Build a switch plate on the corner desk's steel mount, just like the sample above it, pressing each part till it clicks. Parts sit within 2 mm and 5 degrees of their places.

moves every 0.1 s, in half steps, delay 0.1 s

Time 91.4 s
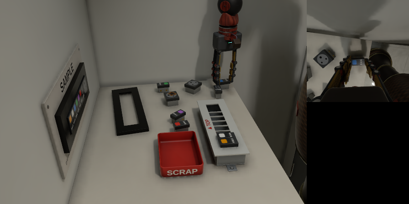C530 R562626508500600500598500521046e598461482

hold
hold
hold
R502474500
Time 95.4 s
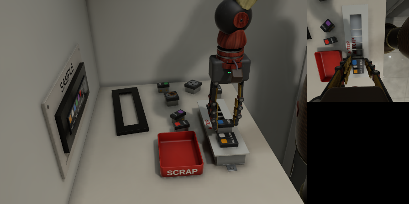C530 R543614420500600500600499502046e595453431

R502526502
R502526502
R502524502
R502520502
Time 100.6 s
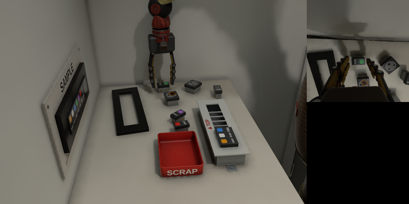C530 R503625508500600500599500512060e571479478

hold
R504496502500500500472
hold
hold
R502498500
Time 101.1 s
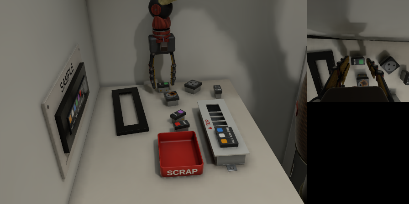C530 R504625508500600500599500512059e571479478

hold
hold
hold
hold
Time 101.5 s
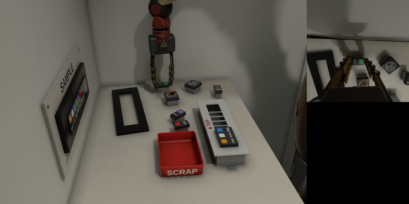C530 R503626508500600500599500512046e571479478

hold
hold
R502474500
R504448500500498500500
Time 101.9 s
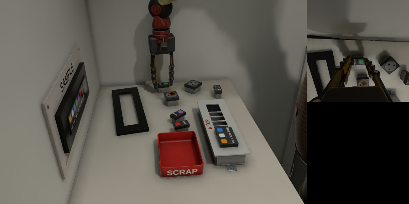C530 R503626508500600500599500512046e571479478

R504420496500494500500
R509412487500486500500
R519428464500462500500
R532456439500436500500
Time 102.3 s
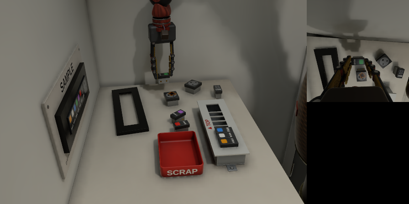C530 R504613507500600500599500517046e576471476

R540482423500420498500
R538492421500416498500
R540498421500414498500
R542498421500414500500
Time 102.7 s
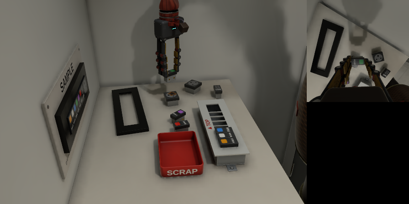C530 R511607493500600501578500562046e582463468

R544496420500412500500
R544496420498412500500
R540496421498414498500
R540498421500414498500
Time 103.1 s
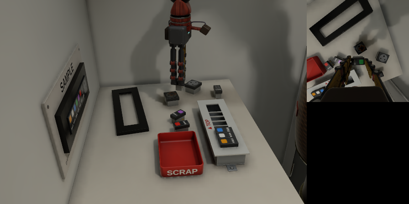C530 R519607477499600501527499596046e586458459

R540498421500414500500
R542498421498414500500
R544496420498414500500
R542496421500414500500
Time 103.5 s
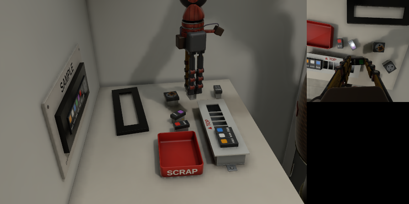C530 R526607460500600501468499595046e591454451

R542498421500414500500
R542498421498414498500
R542498423498414498500
R541496425498416500500
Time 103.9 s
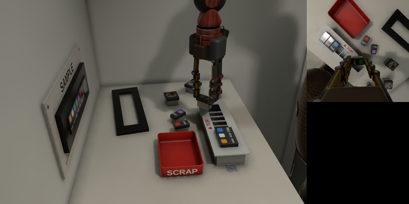C530 R535607444500600501419500559046e595452443

R537498431498424500500
R530500442498436500500e500496472
R523510460498456500500
R514516477498474500500
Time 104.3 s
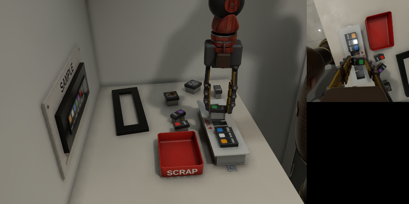C530 R542608430500600500400500509046e599450436

R507514491500488500500
R502502498500496500500
hold
hold
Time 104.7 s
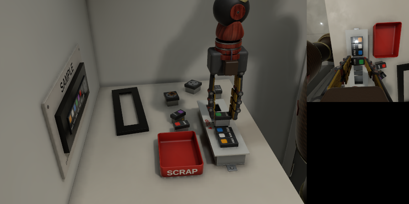C530 R543611426500600500400500496046e597451435

hold
hold
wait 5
R504502504
R504508504
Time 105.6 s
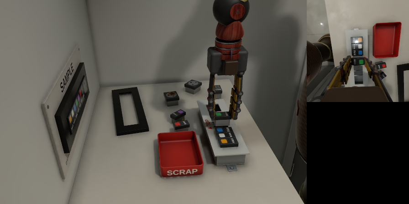C530 R543610426500600500400500497046e597451435

R504516504
R502522502
R504526502
R506526500
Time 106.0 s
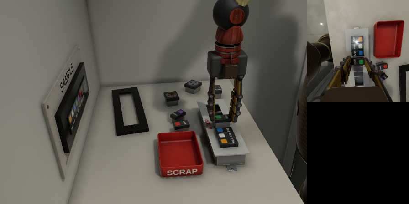C530 R543614427500600500400500497046e595453434

R506524500
R504524502
R502524502
R502524502
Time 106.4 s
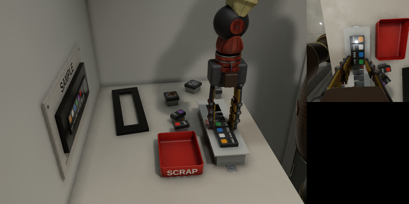C530 R543619427500600500400500497046e591456434

R502524502
hold
hold
R502510502
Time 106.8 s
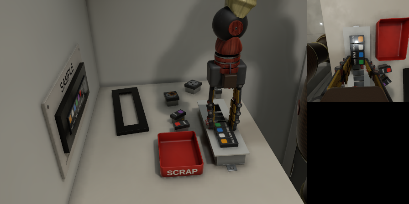C530 R543620427500600500400500497046e590457434

R502498502
R502496502
R502498502500500502514
hold
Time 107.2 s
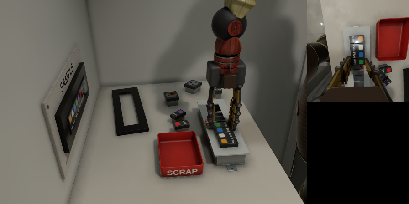C530 R543620427501600500400501497046e590457434

hold
hold
hold
hold
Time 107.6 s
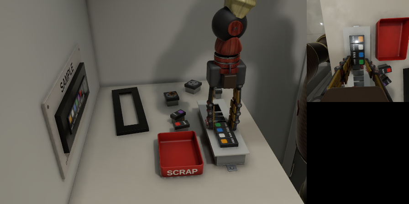C530 R543620427501600500400501497049e590457434

hold
hold
R502492500
R500474502
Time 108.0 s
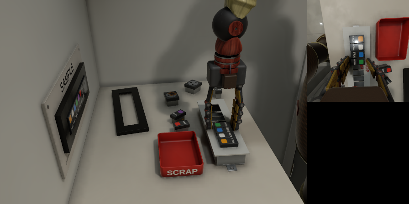C530 R543620427500600500400500496060e591457434

R495454508500494500500
R468450532500478500500
R440462559500460500500
R416482578500446500500
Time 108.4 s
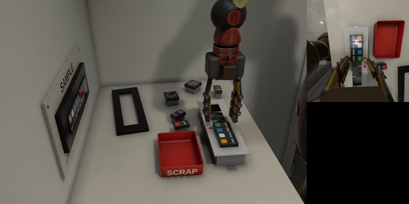C530 R541613429500600500400500490060e594453436

R406492585500440500500
R410500583502440500500
R419504576502446502500
R442522556502458502500
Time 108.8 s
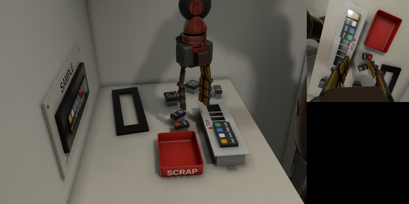C530 R522611445501600499412500453060e586457444

R465538537502474504500
R485546517502486502500
R496538506
R502520500
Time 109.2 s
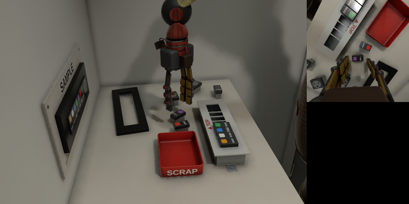C530 R514618454501600500424500435060e577465449

hold
hold
R504498502
hold
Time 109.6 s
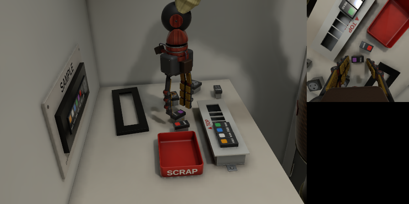C530 R514621454500600500424500435060e576466449

hold
R502508500
R504518502
R504522502
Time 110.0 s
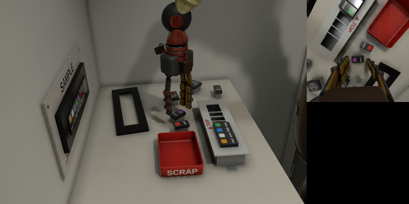C530 R513622454500600500424500435060e576467449

R502516502500502502500
hold
R506500500
hold
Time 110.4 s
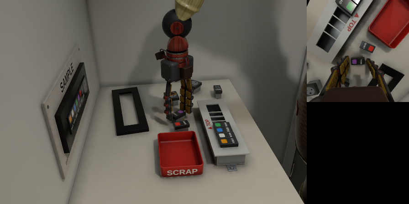C530 R514626454500600500424500435060e574469449

R504496502500500500472
hold
hold
R502498500
hold
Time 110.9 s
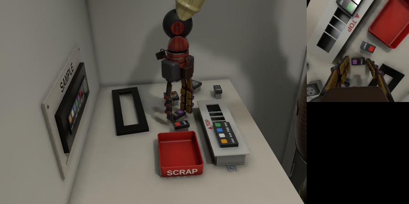C530 R514626454500600500424500435060e574469449

hold
R502496502
hold
hold
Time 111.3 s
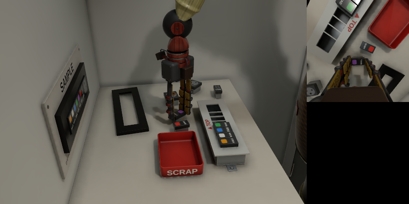C530 R514626454500600500424500435046e574469449

hold
hold
hold
R502474500
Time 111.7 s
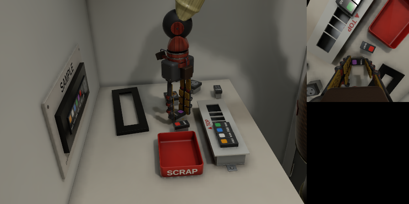C530 R514626454500600500424500435046e574469449

R502450500
R504424500500504500500
R508416499498512500500
R512428495498536500500
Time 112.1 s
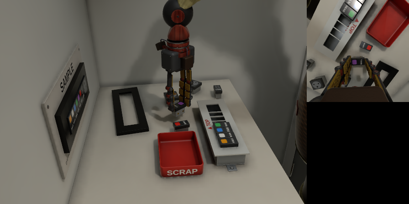C530 R514616454500600500423500437046e578464448

R517452491498560498500
R523478486500576498500
R523490484500582498500
R525496484500584500500
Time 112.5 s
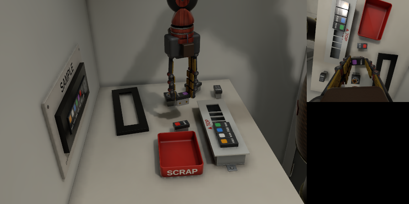C530 R517608451500600500403500474046e585457447

R525498486498584500500
R525498486498582500500
R525496486498582498500
R525496484498584498500
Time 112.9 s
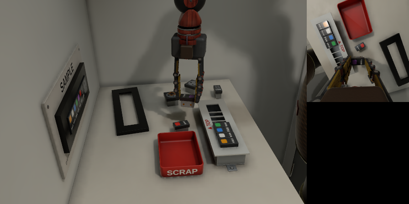C530 R522608448499600500405500532046e588456446

R525496484498584500500
R525496486500584500500
R525496486500584498500
R525498486498584498500
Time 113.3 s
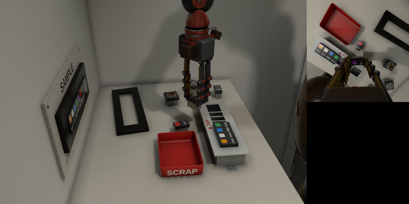C530 R526607445500600500440500580046e590454444

R525498486498582500500
R525498486498582500500
R523494484498584500500
R525496484498584498500
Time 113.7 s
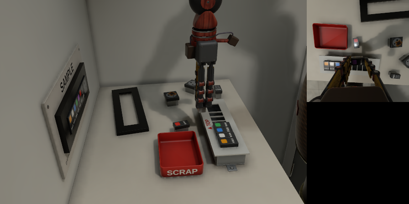C530 R531608442499600500494500600046e593453443

R525498486498584498500
R525498486498584498500
R525496486500584500500
R525496486500584500500
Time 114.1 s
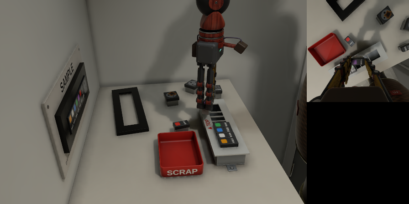C530 R535608439500600499551501586046e595451441

R525496484498582500500
R525498484498582498500
R523498486498580498500
R521498488498574498500
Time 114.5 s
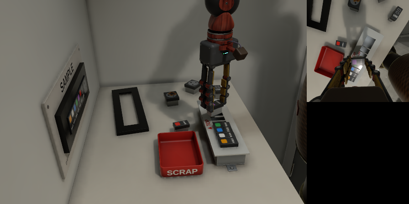C530 R540608435500600500590500544046e597450440

R519500491498562500500
R514508493500542500500
R508516495500526500500
R504512498
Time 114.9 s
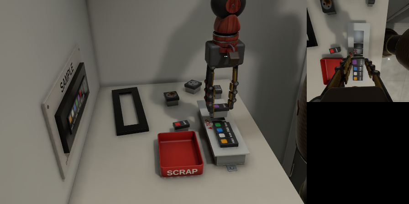C530 R543609433500600499600500507046e598450439

hold
R504496502
hold
hold
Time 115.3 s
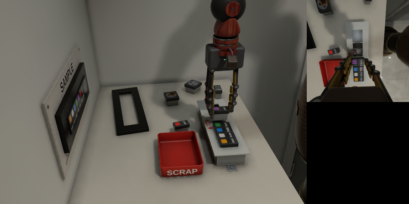C530 R543611433500600499600500504046e597451438

hold
R500498500500502500500
hold
R502496502
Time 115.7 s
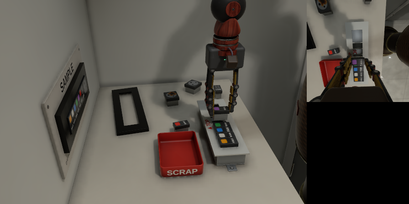C530 R543611433500600499600500504046e597451438

hold
hold
R504502500
R502508500
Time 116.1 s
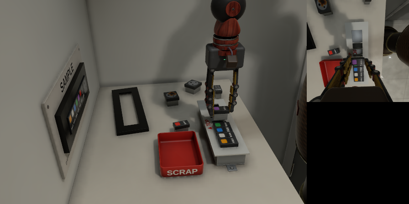C530 R543611433500600499600500504046e597451438

R502516500
R502520502
R502524502
R502524502500500502500
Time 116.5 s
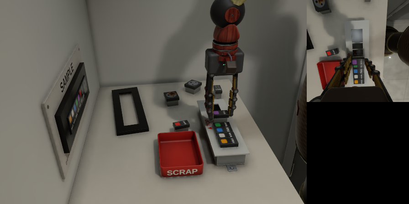C530 R543615433500600499600500504046e595453438

R500526502
R502526502
R502524502
R502522502
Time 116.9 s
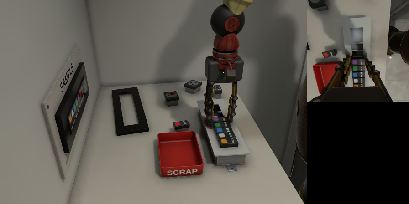C530 R543620433500600499600500504046e591456438

R502520502
hold
hold
R502506502
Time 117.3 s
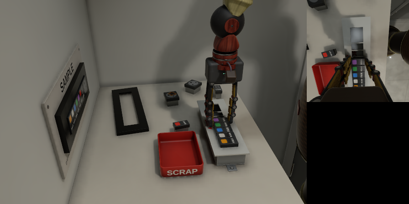C530 R543620433500600499600500503046e590457438

R502496502
hold
R502498502500500502514
hold
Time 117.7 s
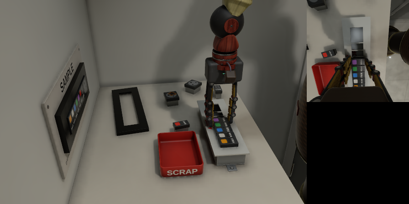C530 R543620433500600499600500503046e590457438

hold
hold
hold
R502496500
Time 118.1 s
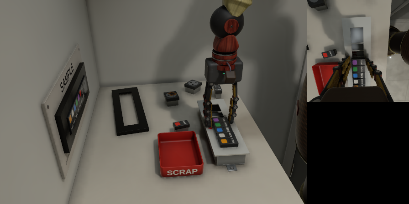C530 R543621433500600499600500503057e590457438

R502492500
R500472500
R494452502500498500500
R459448511500490500500
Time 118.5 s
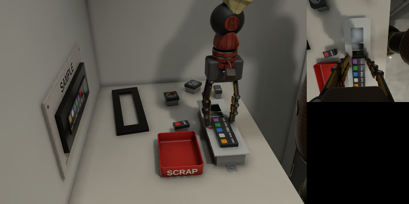C530 R542618433500600499600500503060e591456438

R421460520502482500500
R394480526502476500500
R390498526500476500500
R415520520500482500500
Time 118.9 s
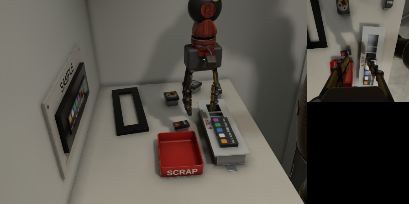C530 R526611437500600500599500516060e589455439

R447536514500488502500
R479542508
R494536502
R504520500
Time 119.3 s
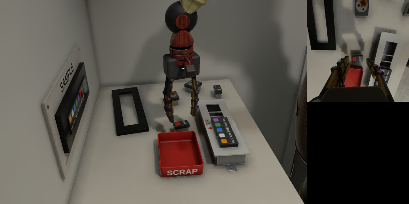C530 R515619439500600500597500524060e579463441

hold
hold
R502496502
hold
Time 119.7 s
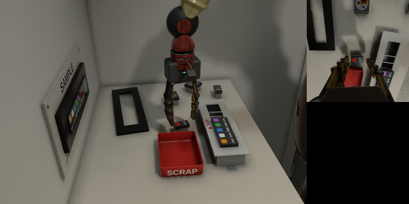C530 R516621439500600500597500523060e578465441

R500504502
R498514500500498500500
R498520500
R500520500
